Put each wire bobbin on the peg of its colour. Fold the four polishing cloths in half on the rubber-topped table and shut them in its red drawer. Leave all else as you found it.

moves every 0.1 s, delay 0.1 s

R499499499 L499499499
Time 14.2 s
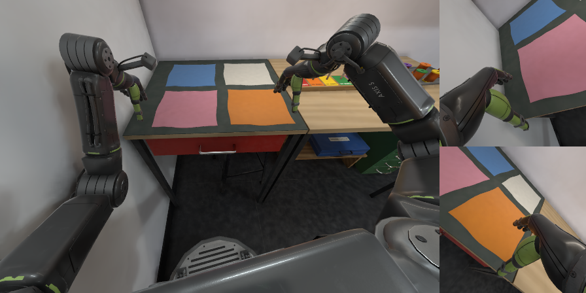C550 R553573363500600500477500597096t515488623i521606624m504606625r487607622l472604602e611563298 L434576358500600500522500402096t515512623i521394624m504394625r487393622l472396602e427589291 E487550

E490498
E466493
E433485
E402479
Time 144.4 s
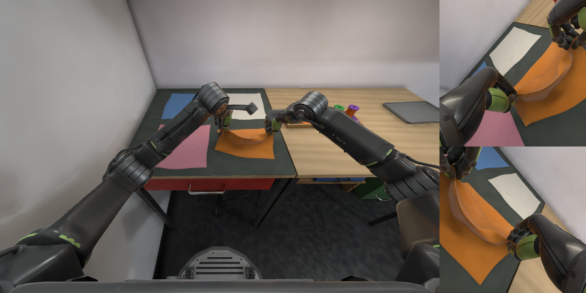C549 R550609365500600502476498597000t516542622i521557625m504558625r487554622l472555609e608577286 L505602365500600502475502403000t516454621i516440626m504446623r488449622l473447610e439588306 E500549

R501490500 L500498499
R502488500 L500497500
R502487499 L500496500
R502487500 L500495500
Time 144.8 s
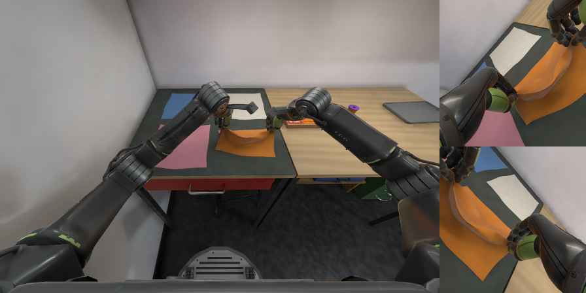C549 R551605365500600502476498597000t516542622i521557625m504558625r487554622l472555609e608576287 L505601366500600502475502403000t516454621i516440626m504446623r488449622l473447610e439588306 E500549

R502486501 L499494500
R501485501 L499491501
R501485501 L499488502
R500485502 L499486503
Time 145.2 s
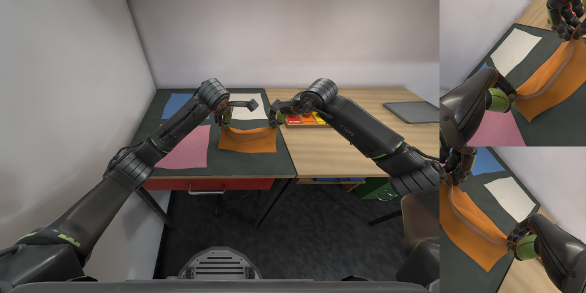C549 R552600366500600502476498597000t516542622i521557625m504558625r487554622l472555609e608573288 L506599366500600502475502403000t516454621i516440626m504446623r488449622l473447610e440586307 E500549

R500485503 L499485503
R500485503 L500484503
R500484502 L500485503e500486506
R499486502 L499486502e498483507
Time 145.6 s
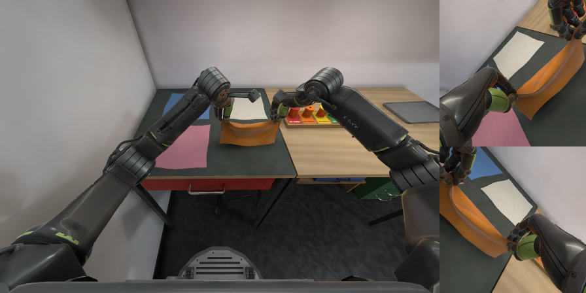C549 R552594368500600502476498597000t516542622i521557625m504558625r487554622l472555609e607571290 L506593368501600502475502403000t516454621i516440626m504446623r488449622l473447610e441582308 E500549

R499488502 L498488502e497486505
R499491501 L499491501
R500494500 L499495500
L499497499
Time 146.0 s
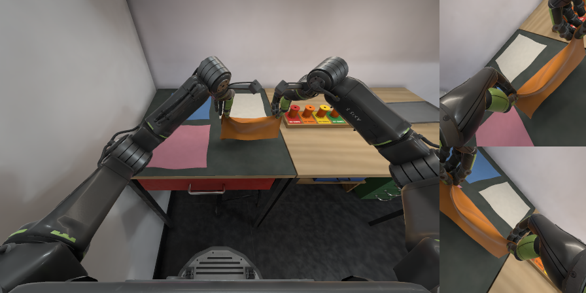C549 R552589369500600502476498597000t516542622i521557625m504558625r487554622l472555609e606569291 L506588369500600502475502403000t516454621i516440626m504446623r488449622l473447610e440577310 E500549

hold
hold
hold
hold
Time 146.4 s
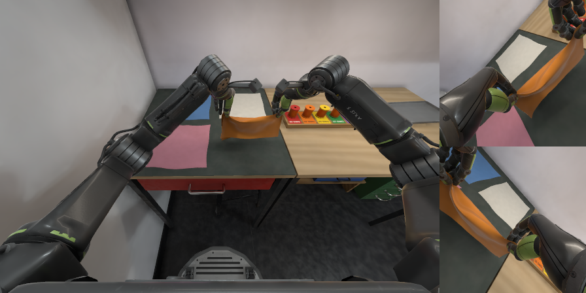C549 R553588369500600502476498597000t516542622i521557625m504558625r487554622l472555609e606568291 L506587369500600502475502403000t516454621i516440626m504446623r488449622l473447610e440576311 E500549

hold
R498498499
hold
hold
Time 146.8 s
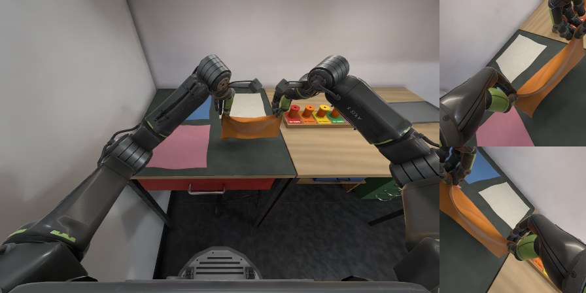C549 R553588369500600502476498597000t516542622i521557625m504558625r487554622l472555609e606568291 L506587369500600502475502403000t516454621i516440626m504446623r488449622l473447610e440576311 E500549

hold
hold
hold
R499499500 L499499501
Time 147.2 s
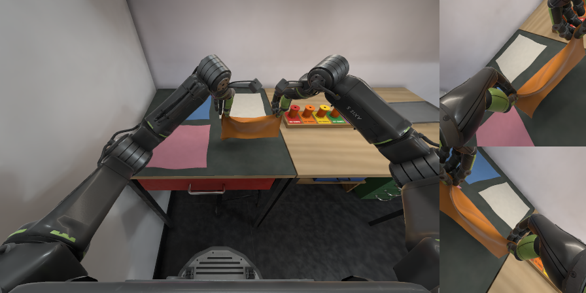C549 R552588369500600502476498597000t516542622i521557625m504558625r487554622l472555609e606568291 L506587369500600502475502403000t516454621i516440626m504446623r488449622l473447610e440576311 E500549

R499499503501500501500 L499499504501500500500
R500498509503500501500 L499498509503500499500
R500498514504500501500 L499498514504500499500
R500498518505500501500 L498498518505500499500
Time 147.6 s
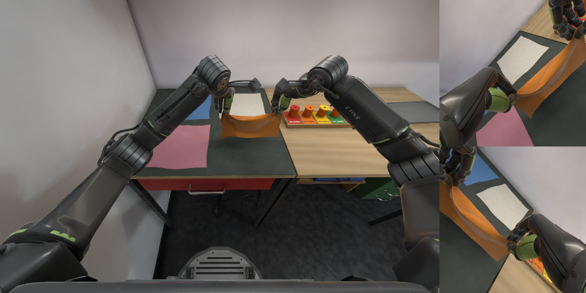C549 R553588372499600505476495597000t515542622i521557625m504558625r487554622l472555609e606568292 L506587373501600505475505403000t516454621i516440626m504446623r488449622l473447610e441576311 E500549

R501498520506500501500e493504505 L498498519506500498500
R501497520506500501500e492506505 L497498520506500498500
R500498519506500502500 L497498520506500498500
R500499517507500501500 L498499517507500498500
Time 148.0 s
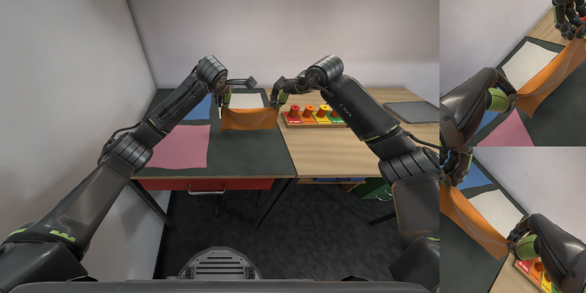C549 R553588381497599513476487596000t515542622i521557625m504558625r487554622l472555609e603570294 L505587382503599513475513404000t516454621i516440626m504446623r488449622l473447610e441575311 E500549

R501501513507500501500 L498501513507500498500
R501506503506500501500 L498506504506500499500
R500510494506501502500 L498510494506500499500
R499511488506500502500 L499513487506500498500
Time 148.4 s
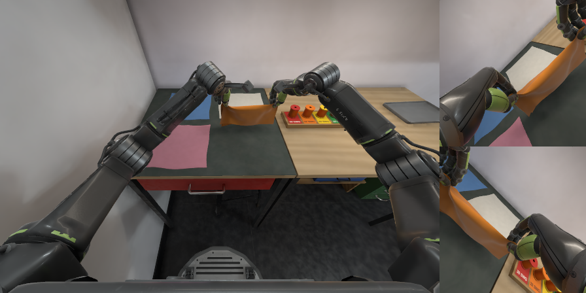C549 R554589386495598521476479595000t515542622i521557625m504558625r487554622l472555609e602572293 L505588387505598521475521405000t517454621i516440626m504446623r488449622l473447610e440577310 E500549

R500512485505500501500 L499513484505500498500
R499512484504500500500 L499513484503500499500
R499512484502500500500 L499512485502500500500
R499512485 L498512485
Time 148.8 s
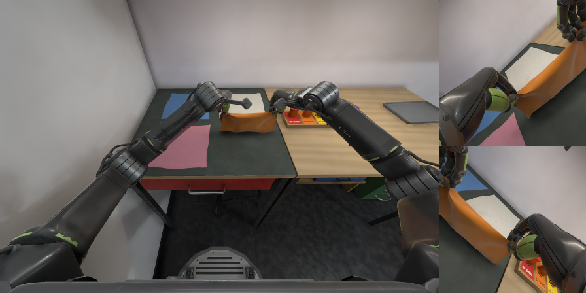C549 R553596380493596529476470593000t515542622i521556624m504558625r487554622l472555609e607577287 L505595381507596528476529407000t517454621i516440626m504446624r488449622l473447610e436585307 E500549

R499512485 L499512484
R499511483 L499511483e493508494
R499509482 L499509482
R499506481 L499506480
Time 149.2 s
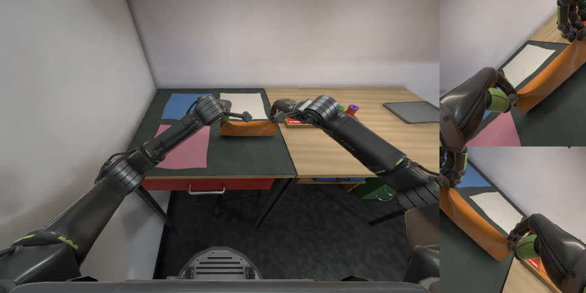C549 R553601373493596529477470593000t515542622i521556624m504558625r487554622l472555609e611580281 L505601374507595529476530408000t517454621i516440626m504446624r488449622l473447610e432590304 E500549

R499504479 L499505478
R500503477 L499503477
R499502476 L499502477
R499503476 L499503477
